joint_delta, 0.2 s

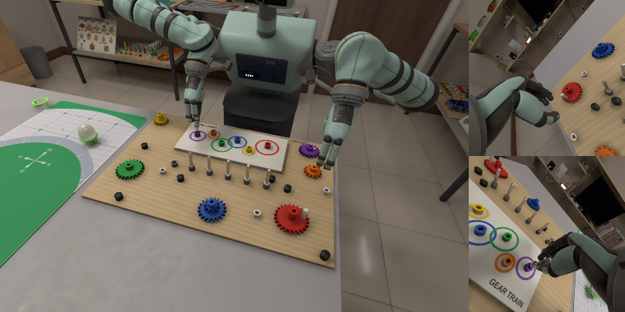R joints 145 71 -100 131 -130 87 -111, 533 -113 84, 0 0 -100, 100 0 0, 2, tips 13 32 104, 20 47 105, 5 45 105. L joints 100 71 -40 101 105 -113 85, 660 230 141, 0 0 -100, -100 0 0, 22, tips 13 -22 104, 20 -57 105, 5 -56 105. Torso joints 37. Base. Camera 1075 151 482, -71 -19 -67, -29 96 3

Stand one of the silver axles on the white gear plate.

R492497497503489497510499t500502500i500499500m500500499 L500500500500500500500501t500500500i500500500m500500500
